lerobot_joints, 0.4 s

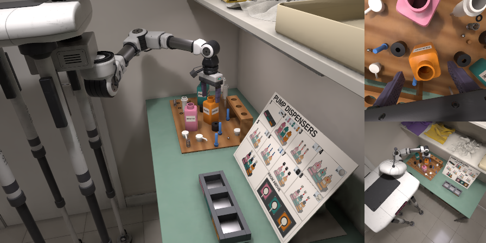R joints -68 101 90 111 79 86 110, 694 96 141, 0 0 -100, -46 89 0, 80. Torso joints 680. Base. Camera 406 -1012 703, 11 85 -52, 98 -17 -6
{"j1.pos": -67.9, "j2.pos": 101.4, "j3.pos": 89.7, "j4.pos": 110.8, "j5.pos": 79.4, "j6.pos": 86.3, "j7.pos": 110.2, "grip.pos": 73, "t1.pos": 679.7, "forward.pos": 0.0, "left.pos": 0.0, "turn_left.pos": 0.0}

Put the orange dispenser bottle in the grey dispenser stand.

{"j1.pos": -67.7, "j2.pos": 99.3, "j3.pos": 92.8, "j4.pos": 111.5, "j5.pos": 82.5, "j6.pos": 84.1, "j7.pos": 109.5, "grip.pos": 73, "t1.pos": 679.8, "forward.pos": -0.1, "left.pos": -0.1, "turn_left.pos": 0.0}
